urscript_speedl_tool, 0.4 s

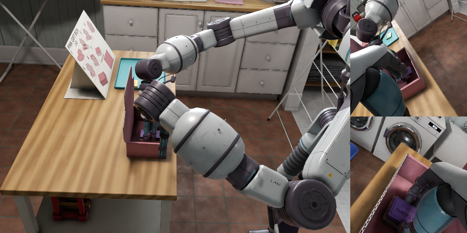R -44 897 1060, 0 100 0, -2 0 -100, 41, tips 21 28 153, 30 89 155, 6 90 154. L 5 724 829, 0 100 0, -4 0 -100, 119, tips 21 14 152, 30 -129 154, 6 -130 155. Base. Camera 1772, 4 61 79, 100 -6 0

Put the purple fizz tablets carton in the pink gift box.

speedl(in_tool([0.000, 0.000, 0.000, 0.00, 0.00, 0.00]), a=5) # right
rq_move(144) # right
set_thumb([-0.002, -0.038, 0.003]) # right
set_index([0.000, 0.029, 0.004]) # right
set_middle([0.000, 0.023, 0.001]) # right
speedl(in_tool([0.000, 0.000, 0.000, 0.00, 0.00, 0.00]), a=5) # left
rq_move(0) # left
set_thumb([0.000, 0.000, 0.000]) # left
set_index([0.000, 0.000, 0.000]) # left
set_middle([0.000, 0.000, 0.000]) # left
set_base([0.000, 0.000, 0.000])
